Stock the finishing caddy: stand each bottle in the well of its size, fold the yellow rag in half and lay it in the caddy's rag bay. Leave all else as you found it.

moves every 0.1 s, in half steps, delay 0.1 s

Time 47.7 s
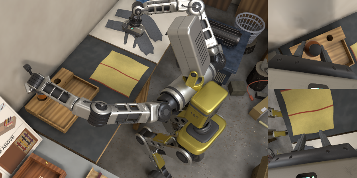C555 R511785520486596475411499546045e591727535 L401786445478585547590500543048e479749388

hold
hold
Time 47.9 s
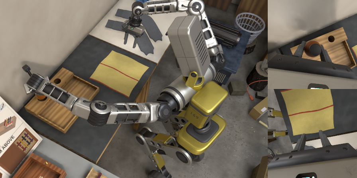C555 R511785520486596475411499546045e591727535 L400787444477585547590500544048e478749389

hold
hold
L503508499
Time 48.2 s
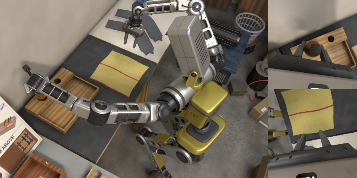C555 R511785520486596475411499546045e591727535 L400787445477585547590500544048e478749389

L504518500
L502522501
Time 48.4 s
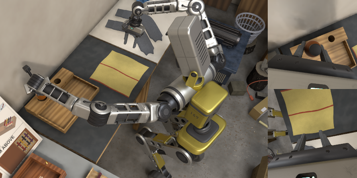C555 R511785520486596475411499546045e591727535 L401789445477585547590500544048e478750388

L500526500
L500534500
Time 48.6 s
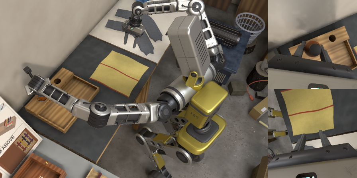C555 R511785520486596475411499546045e591727535 L401792445477585547590500544048e478751387

L501540498
L500534500
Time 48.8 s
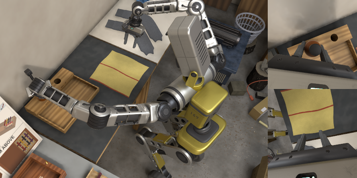C555 R511785520486596475411499546045e591727535 L401795445477585547590500544048e478751387

L502524501
L502510501
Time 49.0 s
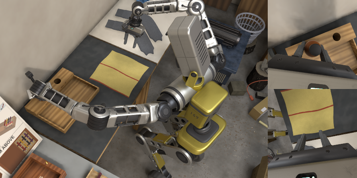C555 R511785520486596475411499546045e591727535 L401799445477585547590500544048e478753386

L500502500
hold
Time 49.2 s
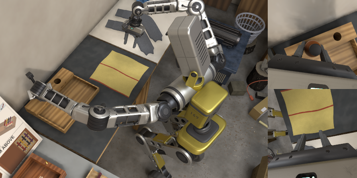C555 R511785520486596475411499546045e591727535 L401800445477585547590500544048e478753386

hold
R500500500500502500500 L500500500500500500523
R500498500498504499500
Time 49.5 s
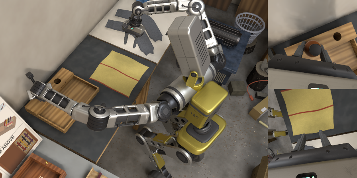C555 R511785520486596475411499546045e591727535 L401800445477585547590500544048e478753386

R500498500498504499500
R500498500498504499500 L500498500
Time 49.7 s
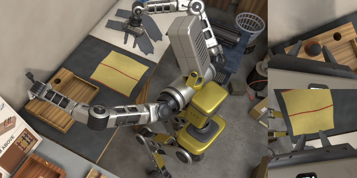C555 R511785520486596475412500547045e591727535 L401800445477585547590500544071e478753386

L503484495
L507464488
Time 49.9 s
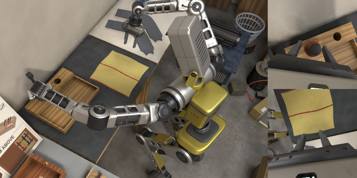C555 R511785520486596474413500549045e591727535 L401798444477585547590500544071e478753386

L512440477
L514420469
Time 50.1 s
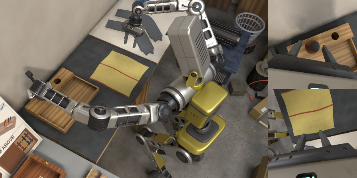C555 R511785520486596474413500549045e591727535 L402794443477585547590500544071e478752385

L522408468
L531408471498502499500
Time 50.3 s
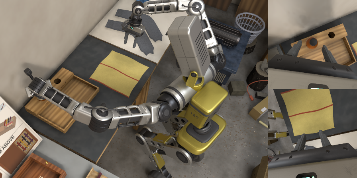C555 R511785520486596474413500549045e591727535 L404784439477585547590500544071e480750383

L551416477496508500500
L571428482494512499500
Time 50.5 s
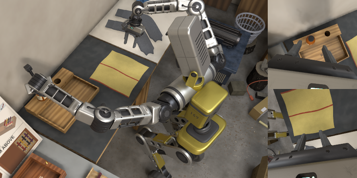C555 R511785520486596474413500549045e591727535 L408774436478586547591500542071e482747381

L590450480494514499500
L603472478492514498500
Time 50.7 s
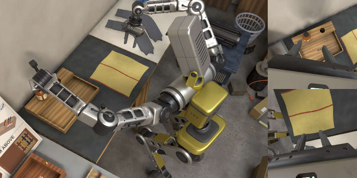C555 R511785520486596474413500549045e591727535 L419766433481587546593501537071e487745373

L608488476493516496500
L610498477493518496500
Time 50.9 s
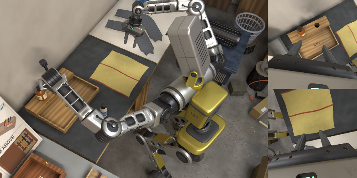C555 R511785520486596474413500549045e591727535 L431764431484588544595502531071e490749366

L610502477493518496500
L610504477493518496500
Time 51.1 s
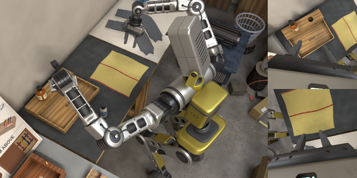C555 R511785520486596474413500549045e591727535 L443764428487589543597502525071e491756361

L610510477493518496500
L604514479495516497500
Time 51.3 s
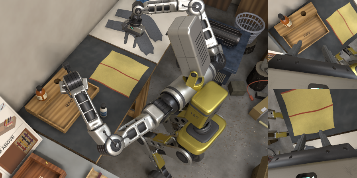C555 R511785520486596474413500549045e591727535 L452764426489590542598502521071e491760360

L571516486496512498500
L538516493497508496500
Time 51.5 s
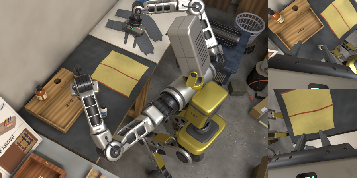C555 R511785520486596474413500549045e591727535 L462766424491591541599502515071e491768359

L524516497497506496500
L522516498499504497500
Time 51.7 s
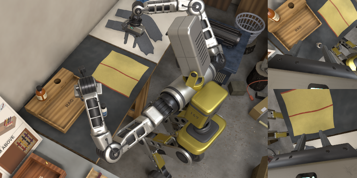C555 R511785520486596474413500549045e591727535 L466768423493591541599501513071e490773359

Re498500499 L520516497499504497500e505516496
L518514496e507510490
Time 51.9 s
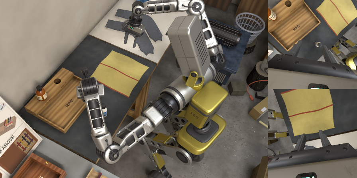C555 R511785520486596474413500549045e591727535 L467769423494591541599501512071e490774359

Re500498500 L523516494498504499500e512508486
L522516494
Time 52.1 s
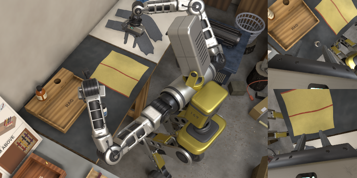C555 R511785520486596474413500549045e591726534 L470771422495591540599501511071e491776358

L523520494498504499500
L533546493498506499500e521536482
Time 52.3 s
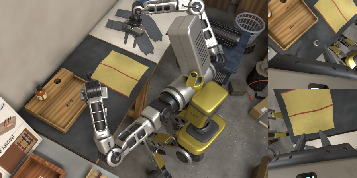C555 R511785520486596474413500549045e591726534 L473773422496592540600501509071e492778357

L541574492498506499500e533556477
L534568491498506499500e530554482
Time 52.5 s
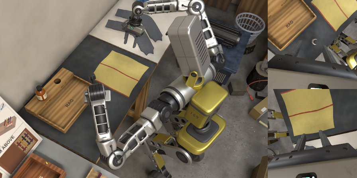C555 R511785520486596474413500549045e591726534 L476779421497592539600500508071e494780355

L521544495e517540493
L508522498e508520498
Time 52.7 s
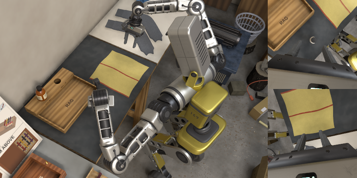C555 R511785520486596474413500549045e591727534 L480786420497592539600501505071e498789353

hold
L500500500
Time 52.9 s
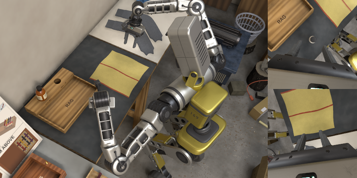C555 R511785520486596474413500549045e591727534 L480787420497592539600500505071e498790353

hold
L500502500
L502510505
L501522510
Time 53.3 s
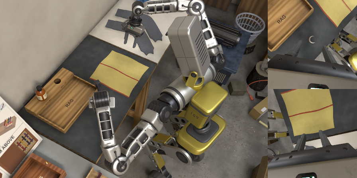C555 R511785520486596474413500549045e591727534 L480787420498592539600500505071e499790353

L500540516
L501552523500500500495
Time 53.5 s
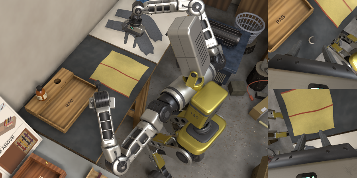C555 R511785520486596474413500549045e591727534 L480791422498592539600500505071e500792352

L501552523
L500546521500500500486
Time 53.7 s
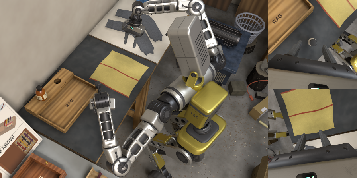C555 R511785520486596474413500549045e591727534 L480796424498592539600500506067e501793352

L499534515
L500522509500500500489
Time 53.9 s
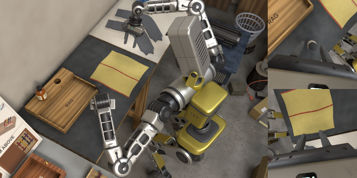C555 R511785520486596474413500549045e591727534 L480802426498592539600500505053e502795351

L500510504
L499504502500500500460
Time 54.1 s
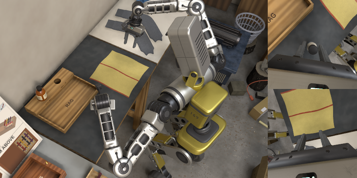C555 R511785520486596474413500549045e591727534 L480804427498592539600500505042e502795351

L500500500500500500460
L500500500500500500490
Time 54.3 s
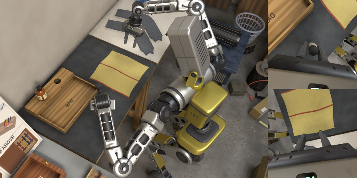C555 R511785520486596474413500549045e591727534 L480804427498592539600500505033e502795351

L500500500500500500490
L500498500500500500490
L500484500
L497462501
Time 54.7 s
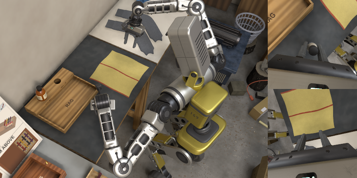C555 R511785520486596474413500549045e591727534 L480804427498592539600500505033e502795351

L489438508500498500500
L475422516500496500500
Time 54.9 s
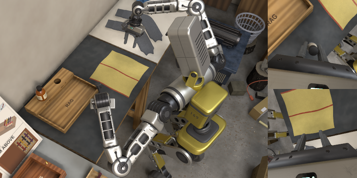C555 R511785520486596474413500549045e591727534 L479798428498592539600500506033e498790353

L452434531500492500500
L430458546500488500500
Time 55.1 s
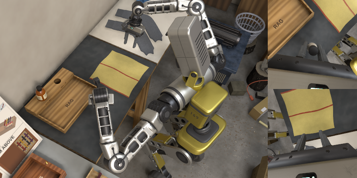C555 R511785520486596474413500549045e591727534 L476789430497592539600500508033e494781356

L415482556500484500500
L410496561499484502500
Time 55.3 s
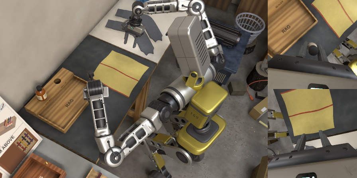C555 R511785520486596474413500549045e591727534 L467786436496592538599499513033e490773359

L409504560499484502500
L409506560502482501500e470444552
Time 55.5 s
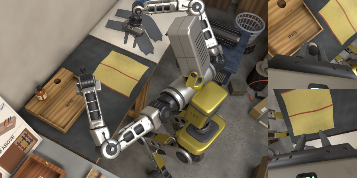C555 R511785520486596474413500549045e591727534 L460786441494593537599499517033e488769362

L409506560502482501500e468456560
L409506560501484503500e471454566
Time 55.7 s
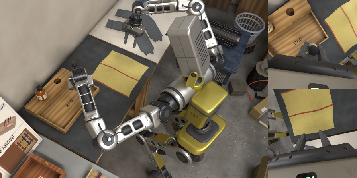C555 R511785520486596474413500549045e591727534 L450786447492593537597499524033e485762367

L407504559501484503500e474454574
L407502559501482503500e474464582
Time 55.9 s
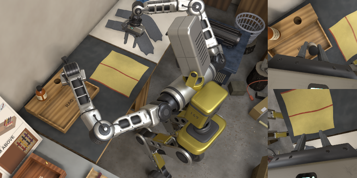C555 R511785520486596474413500549045e591727534 L438787456489593536595500531033e480754379

L410506558502484501500e477470590
L416508555502486501500e483474591
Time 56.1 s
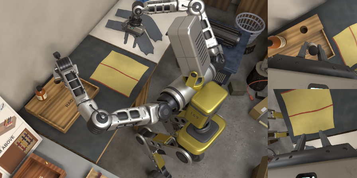C555 R511785520486596474413500549045e591726534 L430787461487593535593500536033e478753384

L438512539501488503500e487488570
L463516523501492503500e493500539
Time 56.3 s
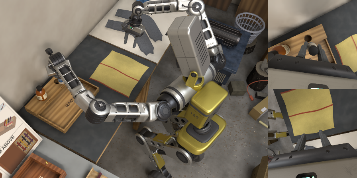C555 R511785520486596474413500549045e591727534 L421787467486593535591499540033e477750395

L482514508
hold
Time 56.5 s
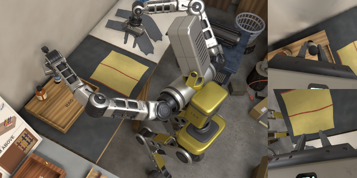C555 R511785520486596474413500549045e591726534 L416789470483592535590500544033e476750400

hold
hold
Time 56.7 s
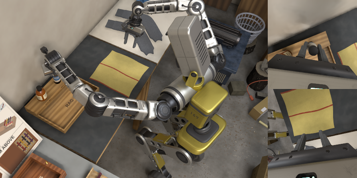C555 R511785520486596474413500549045e591726534 L416790470483592535590500544033e476750400

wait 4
L500508500
L500518500
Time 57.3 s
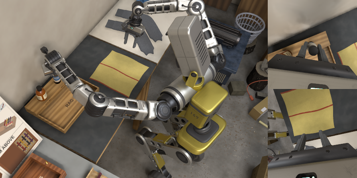C555 R511785520486596474413500549045e591726534 L416790470483592535590500544033e475750400

L500524500e502498496
L500526500e502496496
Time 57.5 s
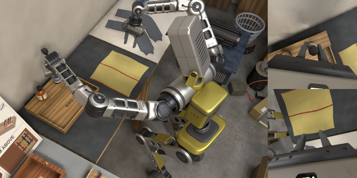C555 R511785520486596474413500549045e591727534 L416793470483592535590500544033e475750400

L500532500e500504496
L500540500e498510495
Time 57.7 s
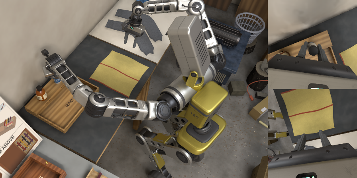C555 R511785520486596474413500549045e591726534 L416797470483592535590500544033e475750399

L500536500e499504497
L500524500e501498498
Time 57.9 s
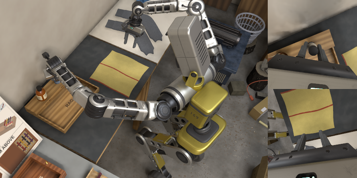C555 R511785520486596474413500549045e591726534 L416801470483592535590500544033e475751399

hold
L500502500
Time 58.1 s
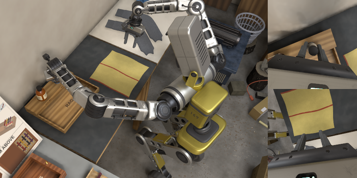C555 R511785520486596474413500549045e591726534 L416802470483592535590500544033e475751399

hold
hold
R500518500 L500500500500500500524
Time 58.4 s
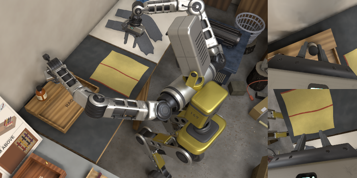C555 R511785520486596474413500549045e591726534 L416802470483592535590500544033e475751399

R500538500
R500566500
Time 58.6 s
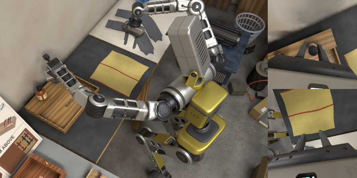C555 R511788520486596474413500548045e591727535 L416802470483592535590500544053e475751399

R500582500 L501498498
R500572500 L506492489
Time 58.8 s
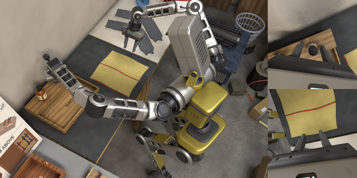C555 R511796520486596474413500548045e590729536 L416802470483592535590500544057e475751399

R500548500 L510480478
R500522500e501516512 L518464462
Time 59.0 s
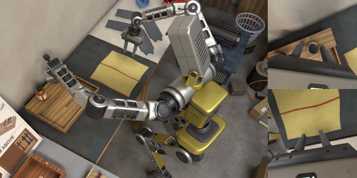C555 R511804520486596474413500548045e588733539 L417800468483592535590500544057e476750396

L528456452499502502500
L546462461495510502500
